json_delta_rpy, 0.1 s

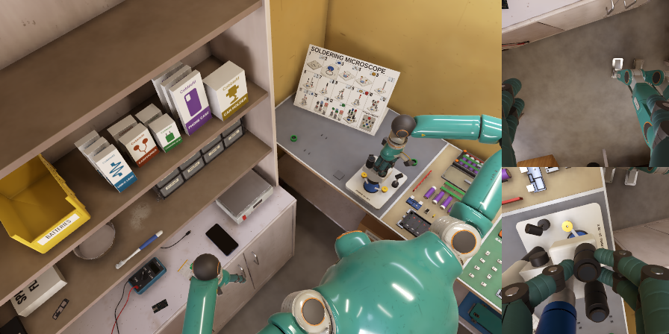R 367 -291 209, -1 3 -100, -16 99 4, 18, tips 0 -18 145, 12 17 146, -12 18 147. L 223 421 205, 0 0 -100, 0 -100 0, 126, tips 0 75 145, 12 -74 147, -12 -74 147. Base. Camera -119 358 1350, 53 -15 -84, -41 -91 -9

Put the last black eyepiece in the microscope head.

{"right": {"grip": 0.03, "thumb": {"thumb_x": 0.0, "thumb_y": -7.2, "thumb_z": 3.4}, "index": {"index_x": 0.0, "index_y": 4.3, "index_z": 1.4}, "middle": {"middle_x": 0.0, "middle_y": 6.1, "middle_z": 2.5}}}
